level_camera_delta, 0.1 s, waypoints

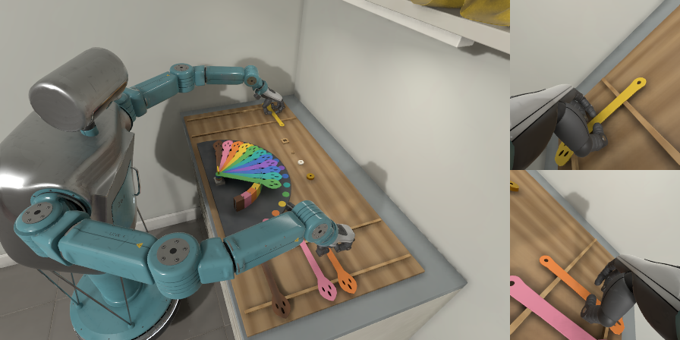R 216 683 429, 0 100 0, 95 0 32, 12, tips 18 28 106, 17 66 108, 6 43 74. L 92 708 1175, 0 100 0, -95 0 -31, 6, tips 17 -31 106, 18 -61 107, 6 -44 70. Base. Camera 719, 1 67 74, 100 -1 0

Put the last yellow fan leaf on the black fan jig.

R500500501500500500499t500500500i501499500m500500500 L500500500500500500499t500499500i500501499m500500500 B500500500
